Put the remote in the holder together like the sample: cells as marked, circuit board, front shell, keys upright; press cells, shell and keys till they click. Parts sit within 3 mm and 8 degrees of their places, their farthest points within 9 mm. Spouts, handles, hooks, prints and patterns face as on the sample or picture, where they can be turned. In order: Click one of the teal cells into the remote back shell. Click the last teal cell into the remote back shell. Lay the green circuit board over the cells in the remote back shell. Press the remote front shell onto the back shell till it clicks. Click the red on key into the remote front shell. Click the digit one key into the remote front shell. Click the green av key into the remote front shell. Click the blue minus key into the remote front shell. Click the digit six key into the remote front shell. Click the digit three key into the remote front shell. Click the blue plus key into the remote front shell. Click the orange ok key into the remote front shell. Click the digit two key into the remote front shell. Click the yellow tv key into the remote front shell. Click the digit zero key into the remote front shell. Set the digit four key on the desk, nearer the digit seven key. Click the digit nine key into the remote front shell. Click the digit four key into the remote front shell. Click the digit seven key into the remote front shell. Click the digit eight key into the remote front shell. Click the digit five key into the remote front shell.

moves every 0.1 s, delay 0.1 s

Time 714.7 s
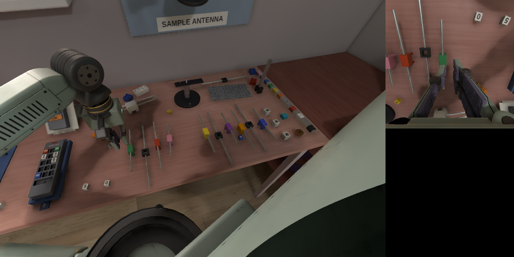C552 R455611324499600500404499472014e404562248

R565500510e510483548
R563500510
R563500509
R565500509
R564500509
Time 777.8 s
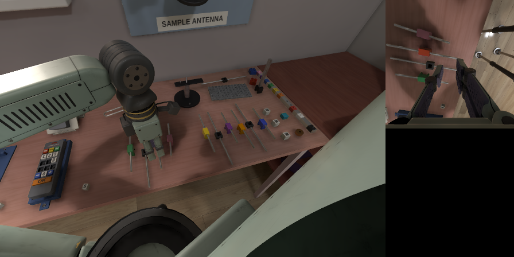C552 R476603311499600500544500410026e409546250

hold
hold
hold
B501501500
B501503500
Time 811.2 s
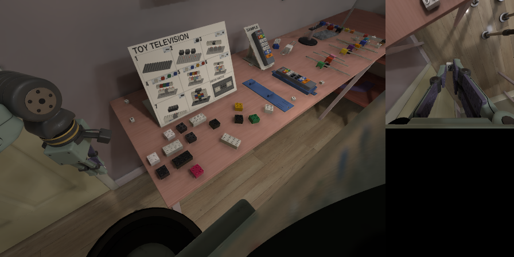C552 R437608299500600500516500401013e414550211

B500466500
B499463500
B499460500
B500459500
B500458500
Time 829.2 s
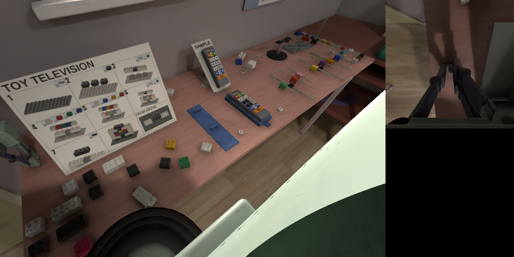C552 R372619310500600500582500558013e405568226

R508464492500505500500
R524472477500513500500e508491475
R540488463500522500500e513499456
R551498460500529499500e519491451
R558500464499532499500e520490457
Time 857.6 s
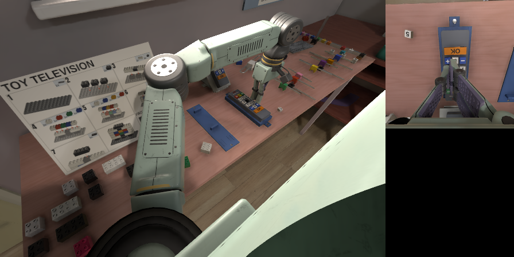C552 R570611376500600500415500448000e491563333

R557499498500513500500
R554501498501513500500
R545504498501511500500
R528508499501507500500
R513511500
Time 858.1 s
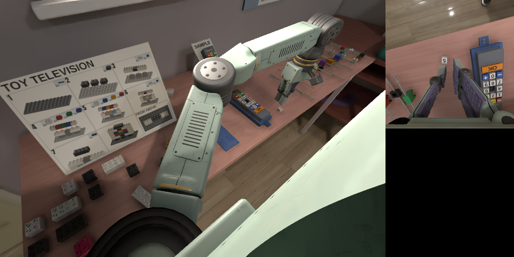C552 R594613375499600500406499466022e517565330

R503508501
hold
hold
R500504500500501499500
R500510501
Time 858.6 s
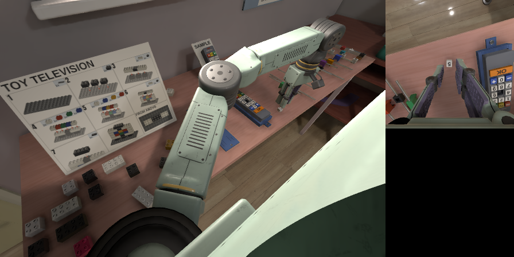C552 R595616375500600500406500467024e517566330

R500515501500501500500
R501517501
R501514500500501500500
R500510500
R500504500
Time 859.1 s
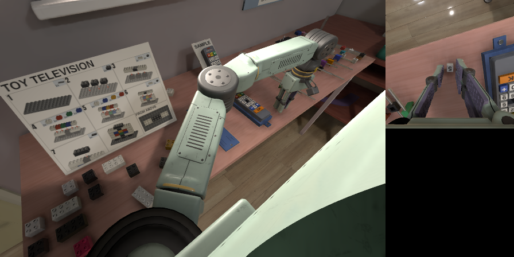C552 R595623375500600500405500468024e516570331

hold
R500500500500500500484
R500500500
hold
hold
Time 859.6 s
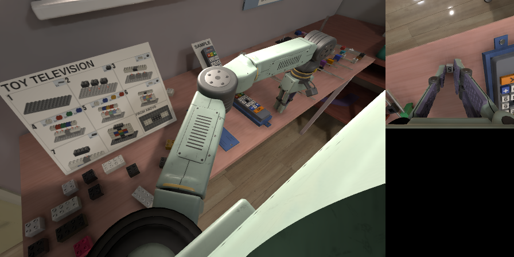C552 R595623375500600500405500468013e516570331

hold
hold
R500500500500500500494
hold
hold
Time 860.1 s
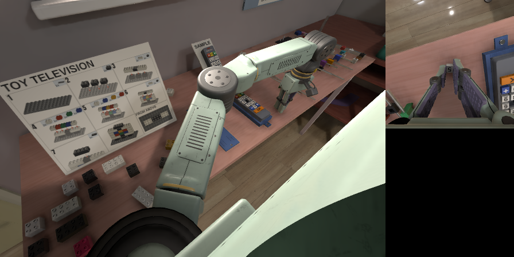C552 R595623375500600500405500468013e517570331

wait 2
R500494500
R500486500
R498474500
R493466501500498500500
R473473504500494500500
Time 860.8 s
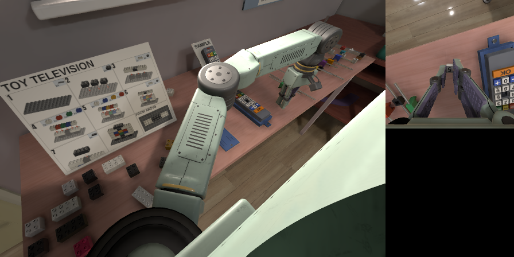C552 R594613375500600500406500467013e516565330

R451485508500489500500
R439496510499486500500
R438499509499486500500
R447502507499488500500
R457503506499490501500
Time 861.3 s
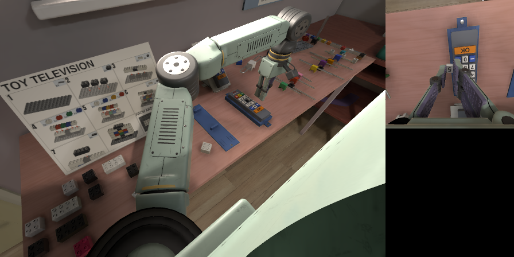C552 R564609379501600500416501446013e489562333

R472508504500493501500
R488511502
R497509500500499500500
hold
hold
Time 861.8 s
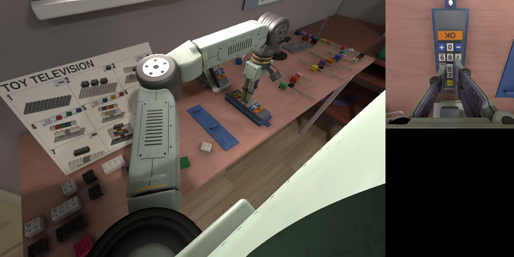C552 R559613380500600500419500442013e482564333

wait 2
R500502501
R500503501
R500504500
R500504500
R500504500
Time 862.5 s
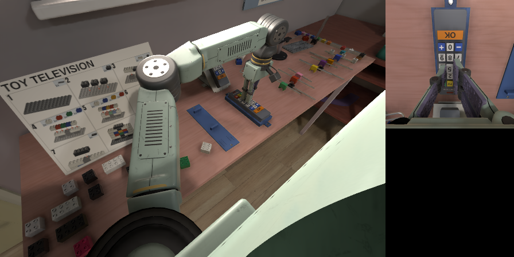C552 R559614380500600500419500442013e482564333

R500503500
R500502500
hold
hold
R500500500
R500500500500500500510
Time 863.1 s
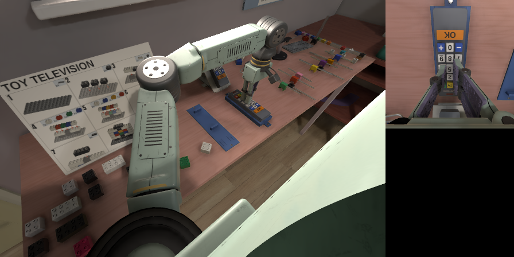C552 R559615380500600500419500442013e482565333

R500500500500500500506
hold
hold
hold
R500498500
R500497500
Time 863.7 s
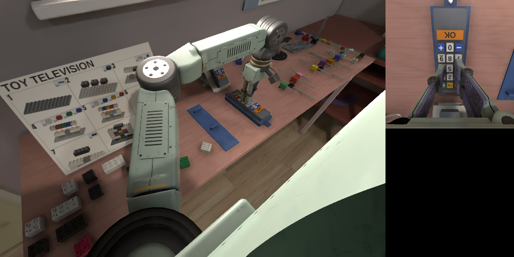C552 R559615380500600500419500442019e482565333

R501497500
hold
hold
R499500500500500500481
hold
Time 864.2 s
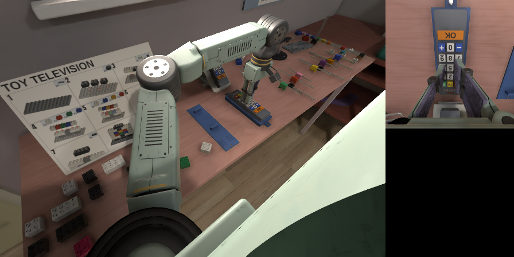C552 R559614380500600500419500442019e482564333

R500500500
hold
hold
hold
hold
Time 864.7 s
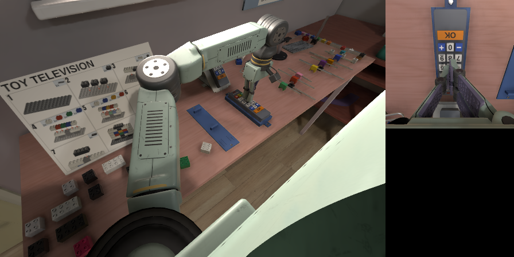C552 R559614380500600500419500442000e482564333

R500502500
R500505500
R500507500
R500507500
R500507500
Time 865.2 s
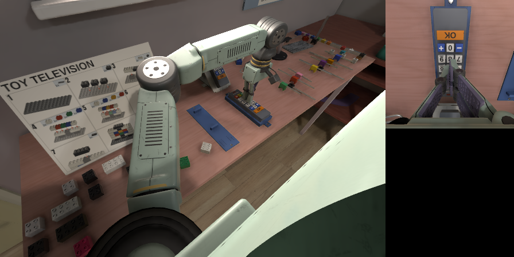C552 R559615380500600500419500442000e482565333

R500510500
hold
hold
R500502500
R500496500
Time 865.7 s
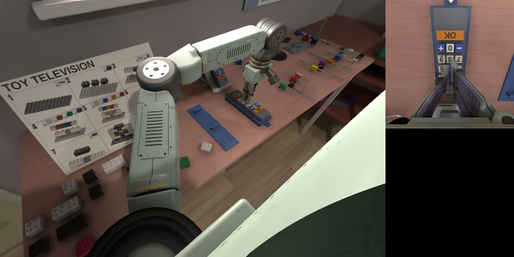C552 R559616380500600500419500442000e482565333

R500491500
R500485500
R500477500
R500469499500500500540
R499464498500500500540
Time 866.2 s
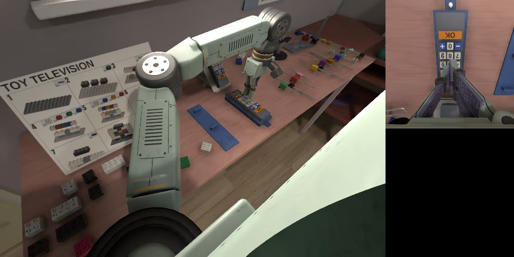C552 R559606380500600500419501442000e483560332

R499466498500500501540
R500475499500501500540
R500484499500500500540
R499493500499500500540
R500498500500500500540
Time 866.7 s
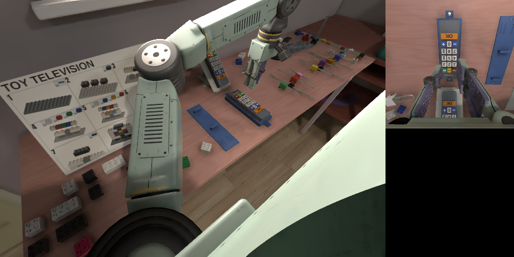C552 R558594379500600500418500442039e485555331

R500501500500500500540
R500500500500500500540
R500500500500500500540
R500500500500500500540
R500500500500500500535
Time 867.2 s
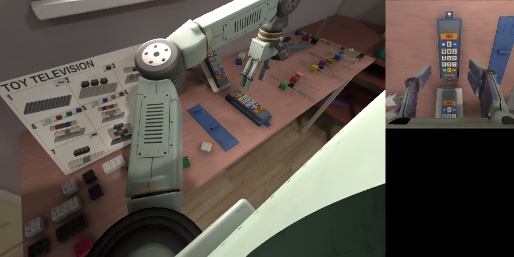C552 R558594379500600500418500442088e485555331

hold
hold
hold
hold
hold
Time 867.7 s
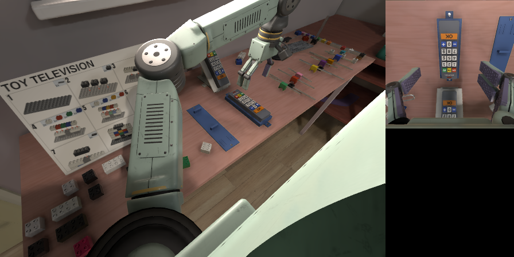C552 R558594379500600500418500442110e485555331

hold
hold
hold
hold
hold
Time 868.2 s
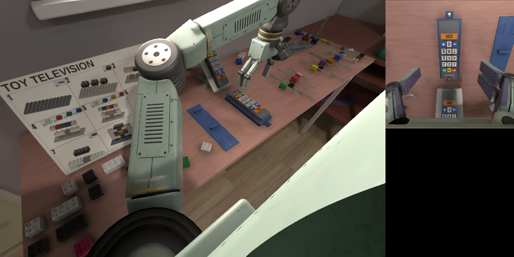C552 R558594379500600500418500442110e485555331

hold
hold
hold
hold
hold
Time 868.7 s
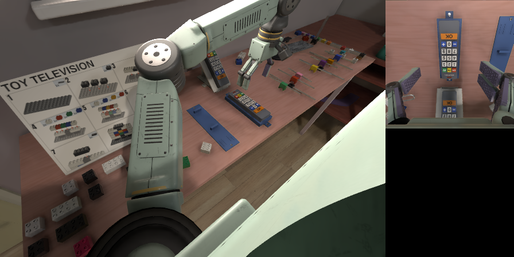C552 R558594379500600500418500442110e485555331

done
